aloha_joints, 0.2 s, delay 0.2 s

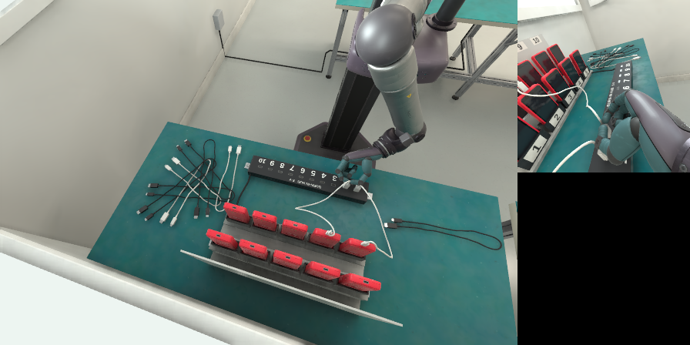R joints 13 73 34 120 -128 93 -127, 500 -20 65, 81 -7 -58, -9 -100 0, 0, tips 18 36 105, 19 54 106, 7 44 73, -10 40 65, -22 39 59. Torso joints 746. Base. Camera 855 -162 754, -42 -18 -89, -29 96 -6
[0.232, 1.268, 0.589, 2.102, -2.239, 1.625, -2.211, 0.00, 0.018, 0.036, 0.105, 0.019, 0.054, 0.106, 0.007, 0.044, 0.073, -0.010, 0.040, 0.065, -0.022, 0.039, 0.059, 0.746, 0.000, 0.000, 0.000]

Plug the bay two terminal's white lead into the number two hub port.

[0.225, 1.288, 0.575, 2.087, -2.249, 1.622, -2.202, 0.00, 0.017, 0.037, 0.107, 0.018, 0.057, 0.108, 0.006, 0.044, 0.075, -0.010, 0.040, 0.065, -0.021, 0.039, 0.060, 0.745, 0.000, 0.000, 0.000]
